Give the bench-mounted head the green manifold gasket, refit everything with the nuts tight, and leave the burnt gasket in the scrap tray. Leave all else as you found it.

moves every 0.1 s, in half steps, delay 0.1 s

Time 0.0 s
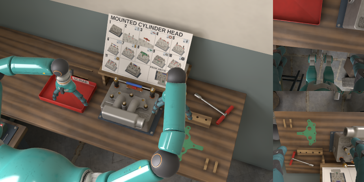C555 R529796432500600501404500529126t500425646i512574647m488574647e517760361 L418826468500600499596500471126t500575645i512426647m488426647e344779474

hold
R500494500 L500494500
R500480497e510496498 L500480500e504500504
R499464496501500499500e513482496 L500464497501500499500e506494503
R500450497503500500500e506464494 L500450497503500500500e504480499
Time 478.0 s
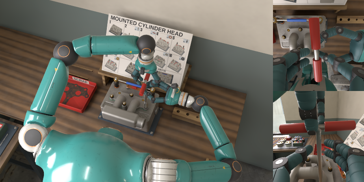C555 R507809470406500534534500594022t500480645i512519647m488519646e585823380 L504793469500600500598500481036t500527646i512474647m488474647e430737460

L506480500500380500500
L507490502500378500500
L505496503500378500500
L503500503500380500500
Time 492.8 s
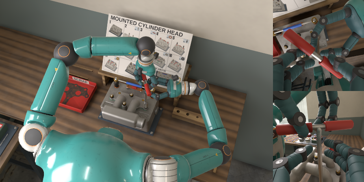C555 R507808471400500500500500600022t500480645i512519647m488519646e577823398 L504798469500600500576500436035t500528645i512467648m488485644e429742463

Lt500494499i500511498m500495502
L498498501t500494499m500496501
R500502500 Lt500492498i500512497m500499500
Lt500490497i500513497
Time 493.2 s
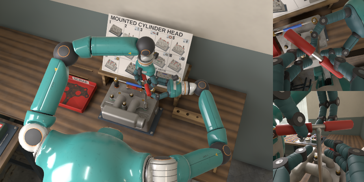C555 R507808471400500500500500600022t500480645i512519647m488519646e577823398 L504798469500600500576500435038t500529646i512468648m488480645e429742463

hold
R498502501 Lt500488497i500514497m500502500
Lt500487497i500515497m500503500
Lt500487496i500516496m500503499
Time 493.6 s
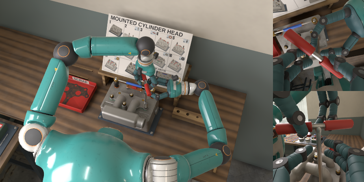C555 R507809471400500500500500600022t500480645i512519647m488519646e577823398 L504798469500600500576500436037t500528646i512468647m488482645e429742463

L500498500500486500500t500488497i500515497
L502498499500456500500t500490497i500514497m500499500
L501496498500450500500t500493498i500511497m500497501
L501496498500474500500t500498499i500507498m500495501
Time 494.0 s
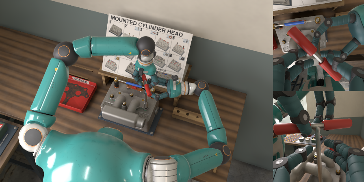C555 R507809471400500500500500600022t500480645i512519647m488519646e577823398 L504798469500600500590500457028t500523644i512474646m488483644e429741462

L501498498500494500500t500498500i500506499m500498501
L500500500t500499501i500504500m500498501
Lt500499501i500503500
R500496500 Lt500500501i500502500m500498501
R498492499
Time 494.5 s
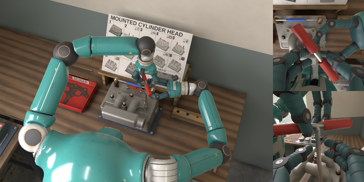C555 R507809471400500500500500600022t500480645i512519647m488519646e577823398 L504797469500600500591500460031t500525646i512475647m488479646e429740462

R498490499
Lm500499500
hold
Lm500499500
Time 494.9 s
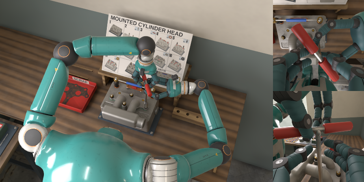C555 R507808471400500500500500600022t500480645i512519647m488519646e577823398 L504798469500600500591500459032t500525646i512475647m488478646e429740462

Lt500500499
Rt500504500i500495500m500495500 Li500501500
hold
Rt500504500i500495500
Rt500504500i500495500m500495500
Rt500504500i500495500m500495500
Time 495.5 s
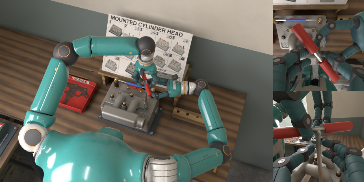C555 R507808471400500500500500600011t500485645i512513647m488513647e577823398 L504798469500600500591500459033t500526645i512475647m488478646e429740462

Rt500504500i500495500m500495500
Rt500504500i500495500m500498500
Rt500499500i500499499
Rt500505498i500495498m500495498
Rt500511495i500490496m500490496
Rt500516492i500487494m500487494
Rt500514493
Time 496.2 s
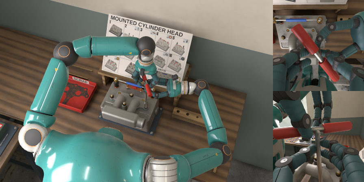C555 R507808471400500500500500600004t500489645i512510646m488510646e577823398 L504798469500600500591500459033t500526645i512475647m488478646e429740462

Rt500515494
Rt500514494m500488495
Ri500488495
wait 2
L500484500
R500496500 L500466500
R499478498 L499456498
R499456498 L499454498t500502501i500499500m500496501
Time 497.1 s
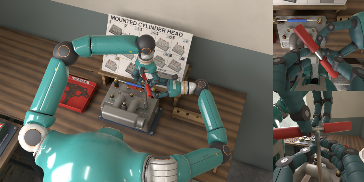C555 R507807471400500500500500600004t500489645i512510646m488510646e577822399 L504793469500600500591500459032t500526645i512475647m488478646e429738461

R500446500 L499448498
R502446501502500499500e501488512 L498438501t500502500m500497500
R513452501507502494500e501490510 L489426505
R527462501511504488500e509480504 L472426510
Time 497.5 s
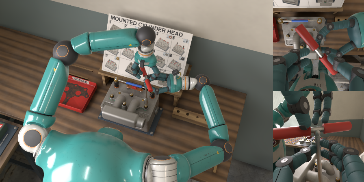C555 R507796471400501500500499600004t500489645i512510646m488510646e578819401 L503781470500600500591500459036t500527646i512474647m488474647e430734458

R548474501523508477500 L443450520
R569492501532512466500 L417484530e421484516
R578498503537512460500 L404508529
R579498500538512460500 L404518521
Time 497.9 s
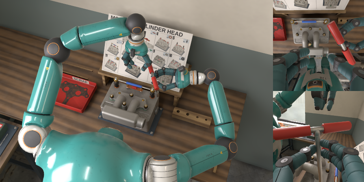C555 R519793471402520509505480598004t500489645i512510646m488510646e585810397 L490772474500600500591500459036t500528645i512474647m488474646e415730460

R581496500540512459500 L405532510
R581502500538512460500 L409544501
R581504500535506457500 L412550496
R580506502533498455500 L413550494
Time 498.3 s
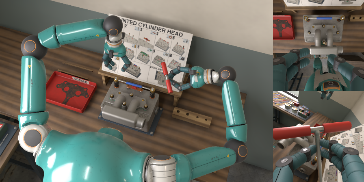C555 R537793471413543526502451587005t500488645i512510646m488510646e590802390 L470780476500600500591500459037t500528645i512474647m488474646e394734463

R580508504530494454500e513460482 L414552491e411518494
R580512502530494454500 L414552491
R579516500530490452500 L412552492
R577522501528486452500 L414550491
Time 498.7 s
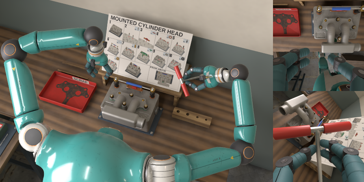C555 R555796472431563535479435573005t500488645i512510646m488510646e593795386 L451791474500600500591500459037t500528645i512474647m488474646e375739461

R571524502525480455500e506476486 L417548493
R569528501523474456500e505476490 L421546493
R565532502521470457500 L436538493
R559538502519468457500 L457528496
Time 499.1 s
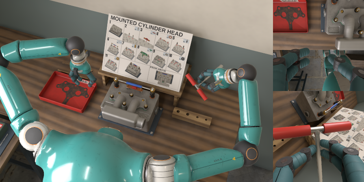C555 R571802472448576539446436554005t500488645i512510646m488510646e594791384 L433801472500600500591500459037t500528645i512474647m488474646e359745455

R553542504515464458500 L479514498
R547544503511460459500
R538544504510458462500
R535548500506458463500
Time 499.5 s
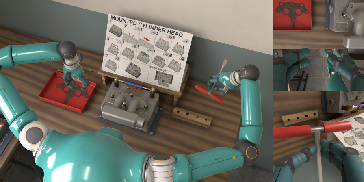C555 R582811473463586535417452529005t500488645i512510646m488510646e593792385 L429804472500600500591500459037t500528645i512474647m488474646e356746454

R530550502503456466500
R524550504499452469500
R520550503498450471500
R517552501496450470500
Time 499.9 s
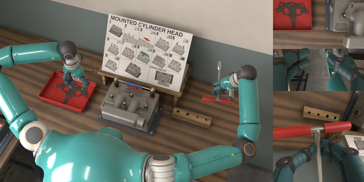C555 R589823473474593525403474497005t500488645i512510646m488510646e592793389 L429804472500600500591500459037t500528645i512474647m488474646e356746454

R513554502494450473500
R509556502491450476500
R507556502490450478500 L498500501
R503556503488448479500
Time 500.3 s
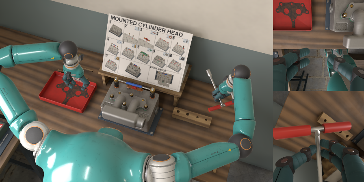C555 R592835473486598513408492462005t500488645i512510646m488510646e590796395 L429804472500600500591500459037t500528645i512474647m488474646e356746454

R503556503488448479500
R504554507488452480500
R505556511492466486500
R511558516496482493500
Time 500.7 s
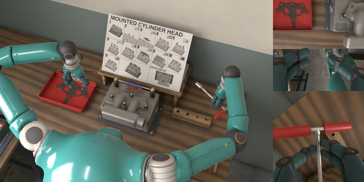C555 R593849475499600500428499430005t500489645i512510646m488510646e586799401 L429804472500600500591500459037t500528645i512474647m488474646e356746454

R514562521
R514562527
R515562529
R514558527499500498500 L500500500
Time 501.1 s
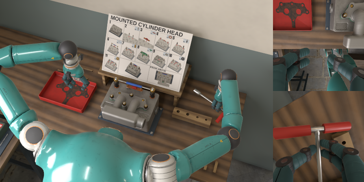C555 R596861479500600499430499428005t500489645i512510646m488510646e581804408 L429804472500600500591500459037t500528645i512474647m488474646e356746454

R512550521
R508540514
R505530509
R503526503
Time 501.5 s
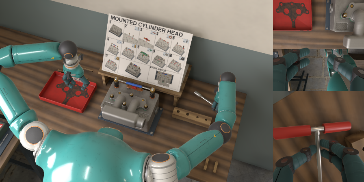C555 R599872483500600499430500428005t500489645i512510646m488510646e575807414 L429804472500600500591500459037t500528645i512474647m488474646e356746454

R503524503t500515493
R503524503
R501514502
R500506500
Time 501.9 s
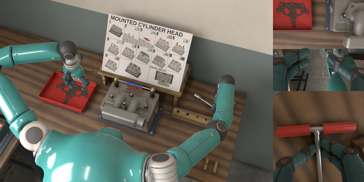C555 R600876484501600499430500428004t500488645i512510646m488510646e573808416 L429804472500600500591500459037t500528645i512474647m488474646e356746454

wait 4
L501498502
hold
hold
L502500501
hold
R500508500t500512495i500491497m500492497
Rt500504498i500497499m500497499
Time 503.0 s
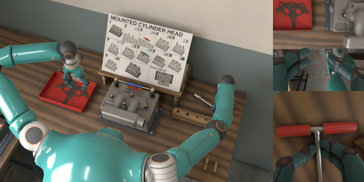C555 R600876484501600500430500428004t500488645i512510646m488510646e573808416 L429804472500600500591500459037t500528645i512474647m488474646e356746454

Rt500499500i500501500m500501500
Rt500498500i500502500m500502500 L501500502
R499508498t500497500i500504500m500503500
Rt500495500i500505500m500505500
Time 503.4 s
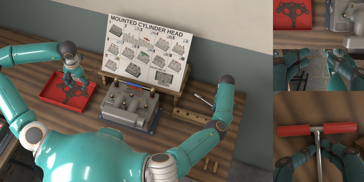C555 R600876484501600500430500428007t500487645i512511646m488511646e573808416 L429804472500600500591500459037t500528645i512474647m488474646e356746454

Rt500488501i500512501m500512501
Rt500487501i500513501m500513501
Rt500486501i500514501m500514501
Rt500489501i500511501m500511501
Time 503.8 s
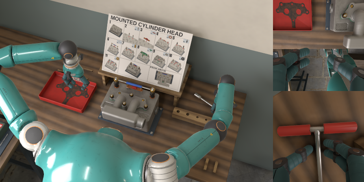C555 R600876484501600500430500428030t500475645i512522646m488522646e573808416 L429804472500600500591500459037t500528645i512474647m488474646e356746454

hold
Rt500501500i500501500m500501500
R499504498t500510498i500493499m500493499
R499482498t500517495i500487497m500488497
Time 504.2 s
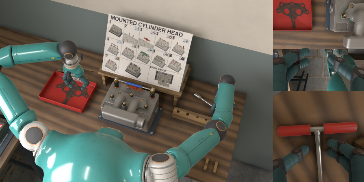C555 R600876484501600500430500428033t500474645i512524646m488524646e573808416 L429804472500600500591500459037t500528645i512474647m488474646e356746454

R499458498t500516495i500487497m500487497
R500438500t500511497i500490498m500490498
R497432497t500491504i500507502m500506502
R492430486i500509503m500509503
